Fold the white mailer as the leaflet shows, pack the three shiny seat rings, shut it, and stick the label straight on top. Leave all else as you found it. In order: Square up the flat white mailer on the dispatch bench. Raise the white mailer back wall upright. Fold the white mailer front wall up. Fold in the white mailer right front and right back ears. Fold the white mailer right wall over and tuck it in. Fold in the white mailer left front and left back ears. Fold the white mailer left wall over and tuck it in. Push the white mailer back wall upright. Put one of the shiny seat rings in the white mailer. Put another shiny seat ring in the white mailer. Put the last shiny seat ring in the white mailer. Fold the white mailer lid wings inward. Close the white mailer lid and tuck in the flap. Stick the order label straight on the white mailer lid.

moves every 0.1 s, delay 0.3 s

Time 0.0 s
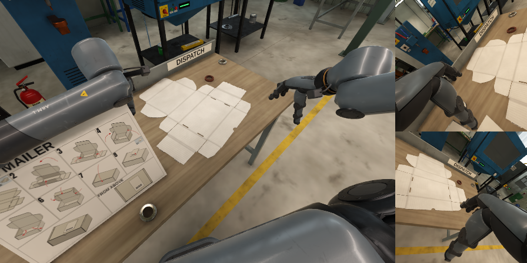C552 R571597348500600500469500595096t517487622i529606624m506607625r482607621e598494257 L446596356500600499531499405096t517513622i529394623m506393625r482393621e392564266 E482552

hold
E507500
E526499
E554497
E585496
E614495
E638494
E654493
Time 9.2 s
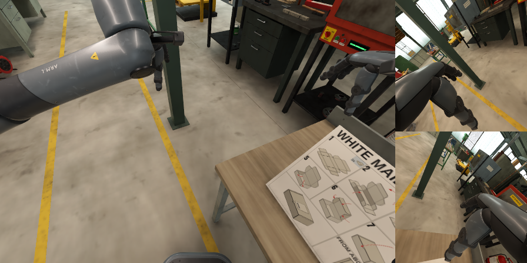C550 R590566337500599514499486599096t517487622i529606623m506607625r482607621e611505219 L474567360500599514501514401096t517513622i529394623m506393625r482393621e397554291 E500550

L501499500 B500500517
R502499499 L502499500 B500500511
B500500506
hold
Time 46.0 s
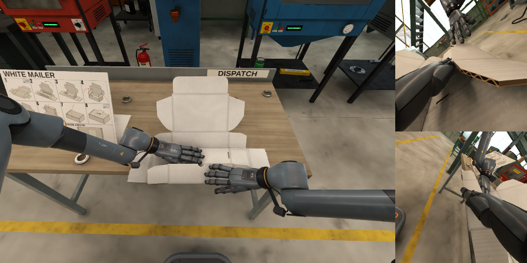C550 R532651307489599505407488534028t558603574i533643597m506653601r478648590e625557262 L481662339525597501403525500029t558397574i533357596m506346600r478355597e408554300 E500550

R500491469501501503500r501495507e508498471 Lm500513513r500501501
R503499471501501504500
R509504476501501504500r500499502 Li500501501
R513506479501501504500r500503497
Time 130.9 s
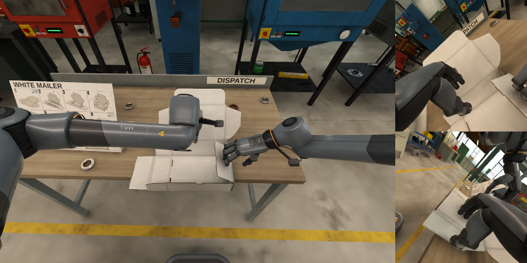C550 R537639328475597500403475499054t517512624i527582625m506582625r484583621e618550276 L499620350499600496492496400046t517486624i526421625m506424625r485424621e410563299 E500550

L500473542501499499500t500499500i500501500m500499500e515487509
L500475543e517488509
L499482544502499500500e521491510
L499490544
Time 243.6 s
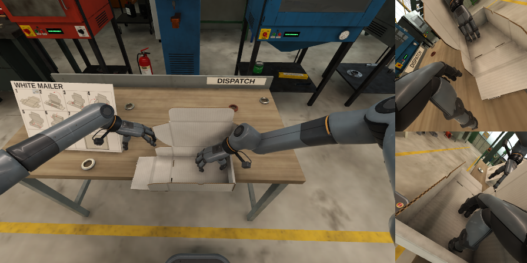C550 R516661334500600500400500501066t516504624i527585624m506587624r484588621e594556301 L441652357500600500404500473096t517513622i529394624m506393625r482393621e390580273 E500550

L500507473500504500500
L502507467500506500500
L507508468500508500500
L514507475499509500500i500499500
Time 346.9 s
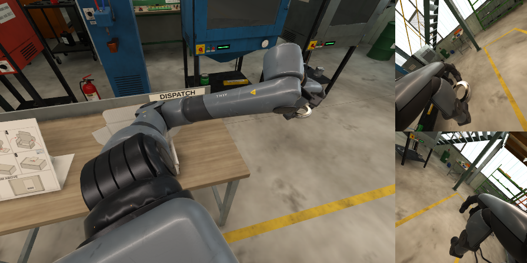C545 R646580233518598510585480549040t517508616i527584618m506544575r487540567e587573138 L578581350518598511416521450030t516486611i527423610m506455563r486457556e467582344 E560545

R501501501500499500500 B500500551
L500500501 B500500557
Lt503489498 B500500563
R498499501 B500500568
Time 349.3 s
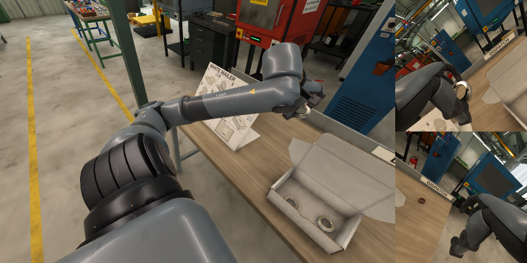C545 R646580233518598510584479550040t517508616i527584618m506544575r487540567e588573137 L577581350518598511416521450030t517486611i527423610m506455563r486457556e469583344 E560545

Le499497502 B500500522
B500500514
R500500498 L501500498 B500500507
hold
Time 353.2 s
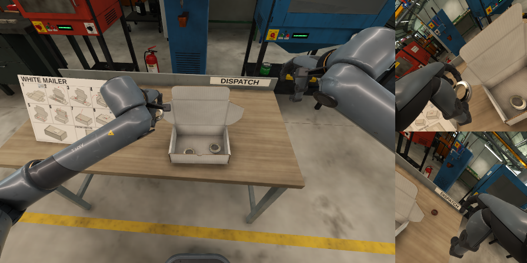C550 R569578356500598521500479598040t517508616i527584618m506544575r487540567e623571258 L470607353500599510499510401030t517486611i527423610m506455563r486457556e401593274 E500550

L540531497496500499500
L541532497497501499500e528509510
L541532496497501500500e528508510
L538531497497501500500e529508508
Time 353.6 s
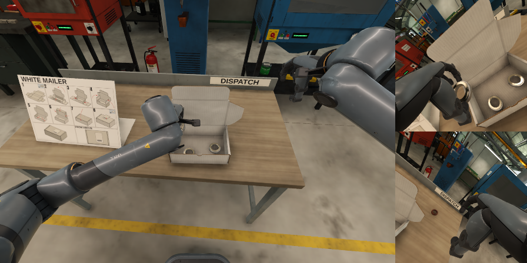C550 R569578356500598521500479598040t517508616i527584618m506544575r487540567e623571258 L487621351499600505499505400030t517486611i527423610m506455563r486457556e413599279 E500550

L524528504e520506504
L508526512e510502501
L499525515e505501500
L498524515e505501501
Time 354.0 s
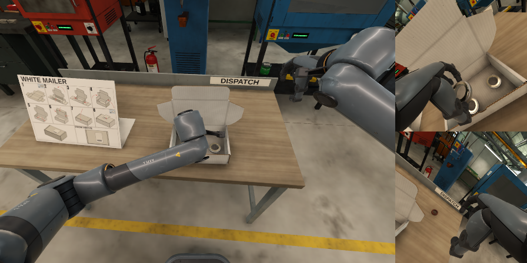C550 R569578356500598521500479598040t517508616i527584618m506544575r487540567e623571258 L502633350499600500497500400030t517486611i527423610m506455563r486457556e423602282 E500550

L500525513
L500526511
L500527509
L500527507
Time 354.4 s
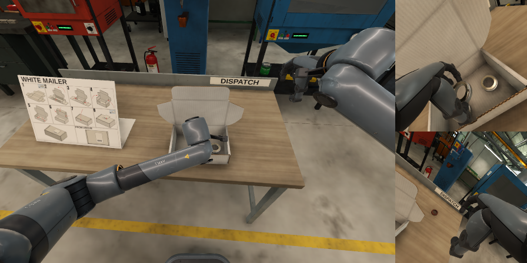C550 R569578356500598521500479598040t517508616i527584618m506544575r487540567e623571257 L505645356500600500497500400030t517486611i527423610m506455563r486457556e427603283 E500550

L499525504
L499521502
L500514501
L500509500t501492499i499507498
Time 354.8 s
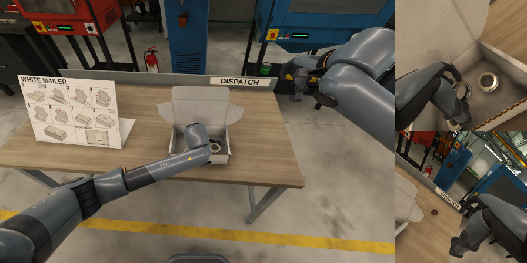C550 R569578356500598521500479598040t517508616i527584618m506544575r487540567e623571257 L505656360500600500497500400030t517486611i527423610m506455563r486457556e430604282 E500550

Lt501497500i500503500
L500499500t500500501i500500501
Lt500501502i500499502
Lt500501502i500498503
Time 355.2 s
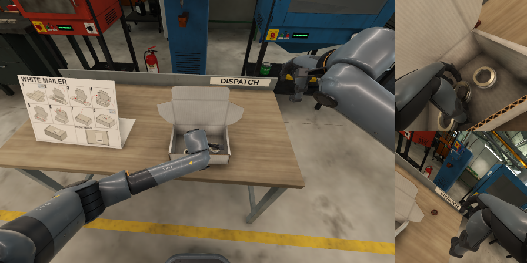C550 R569578356500598521500479598040t517508616i527584618m506544575r487540567e623571257 L505663361500600500497500400031t517486611i527423610m506455563r486457556e431605281 E500550

Lt500501503i500498504
Lt500503505i500497505
Lt500504505
Lt500504505
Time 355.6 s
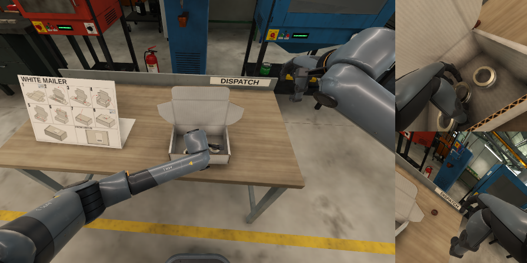C550 R569578356500598521500479598040t517508616i527584618m506544575r487540567e623571258 L505663361500600500497500400033t517488612i527421612m506455563r486457556e431605281 E500550

R497504504499500503500 L499502499t500505503
R491511512498499510500 L499499498t500506502
R486517519497498515500 L499492498e496497502
R484519521497498517500 L499481498t500504500e493495504
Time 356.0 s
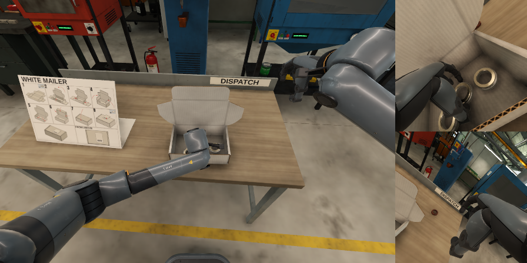C550 R569578356500598521500479598040t517508616i527584618m506544575r487540567e623571258 L505662361500600501497501400035t516488617i527418617m506455563r486457556e431605282 E500550

R484519520497498517500 L500469495t500500498i500499501m500501505r500502504e492495504
R484520519496498517500 L500460489t500498498i500498501m500502507r500503506e491495503
R484519519497499517500 L499454483m500502507r500502508e490495502
R485519519497499517500 L500453475m500500506e490496499
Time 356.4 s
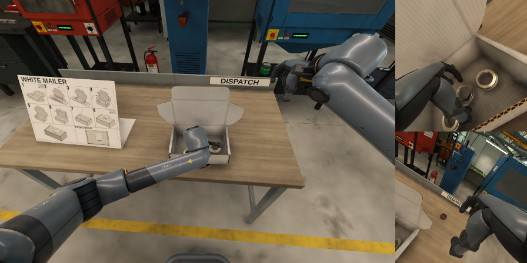C550 R563584363481597516502484599040t517508616i527584618m506544575r487540567e619577261 L504658360500600500497500400040t516493619i527418617m506455563r486457556e429604282 E500550

R485520520497498517500 L496454476500501499500t500500499m500499505r500500504e487497498
R484520520497498516500 L490457488501503495500r500500503e482495496
R486517516497499513500 L485459499503504492500e477493495
R493508508499500507500 L483459504504505491500
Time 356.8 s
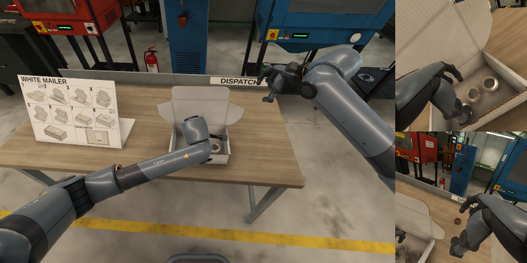C550 R556592371457590510503490599040t517508616i527584618m506544575r487540567e613585265 L504640353500600501497501400038t517491617i527416618m506457571r487460564e425602283 E500550

R498502502 L483459504503505491500
L484459504503506491500
L484459504504506491500
L484460504504505491500
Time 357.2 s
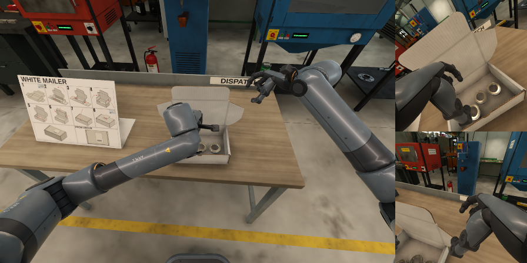C550 R550598377441581505502495600040t517508616i527584618m506544575r487540567e608590269 L500622351510599505492505400039t517491616i527416618m506456575r487460567e416600280 E500550

L487468503503504493500
L493483502
hold
hold
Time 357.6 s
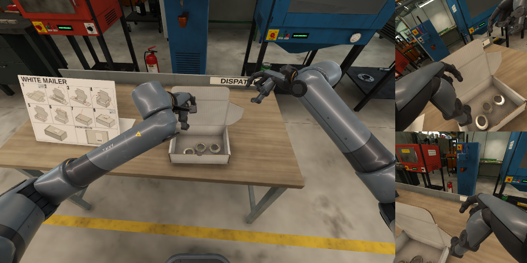C550 R550598377441581506502494600040t517508616i527584618m506544575r487540567e608590269 L493604353524597508485512402039t517491616i527416618m506456575r487460567e408596278 E500550

hold
L500500500500500499500
hold
Lt500502502i500497502m500500504
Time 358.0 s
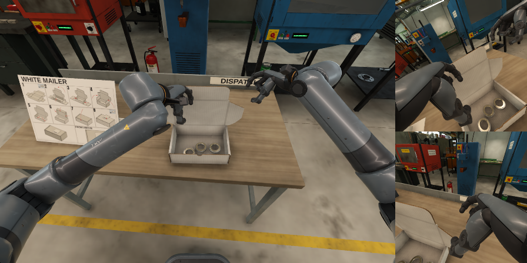C550 R550598377441581506502494600040t517508616i527584618m506544575r487540567e608590269 L491600353527596509483514402039t517491616i527416618m506456575r487460567e406595277 E500550

Lt500508505i501490505m500499518r500501511
Lt500515506i501487506m500480539r500492536
Lt501516504i501485504m500450544r497458553
Lt501513501i501488501m500440531r496441543
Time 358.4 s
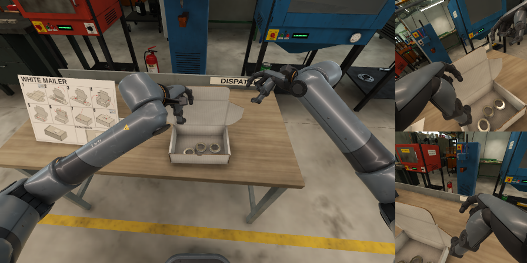C550 R550598377441581506502494600040t517508616i527584618m506544575r487540567e608590269 L492600353528596509484514402041t516493617i527414619m506456577r487460567e406596277 E500550

Lm500455511r495446519
Li500497499r497467501
Lt500502500m500493499r499484498
hold
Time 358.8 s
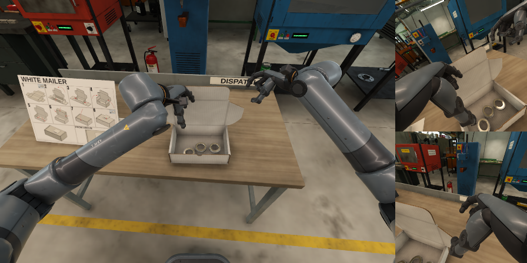C550 R550598377441581506502494600040t517508616i527584618m506544575r487540567e608590269 L492600353528596509484514402087t517509622i529397624m506415624r485427620e406596277 E500550

hold
Rt500499501i500501501m500500502
Rt500495504i501507505m500501514r500499505
Rt499488506i501515506m500515534r500503528
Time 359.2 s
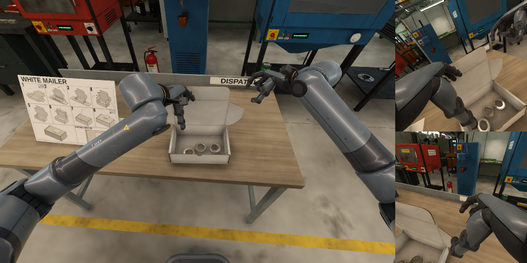C550 R550598377441581506502494600040t517508616i527584618m506544575r487540567e608590269 L492600353528596509484514402096t517513622i529394623m506393624r482393621e406596277 E500550

Rt500484505i501515505m500545546r498531551
Rt500486502i501511501m500554535r496556548
Rm500545516r495557528
Ri500504499m500525502r497537505
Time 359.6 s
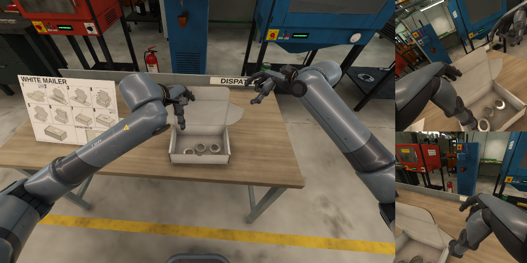C550 R550598377441581506502494600056t517500621i528596624m506549599r487539583e608590269 L492600353528596509484514402096t517513622i529394623m506393624r482393621e406596277 E500550

Rt500497500m500513500r498519498
Rr499510498
hold
R500501499t500503501i499492501m500497499r500497500 L502499499t500497501i499508501m500504500r500503500
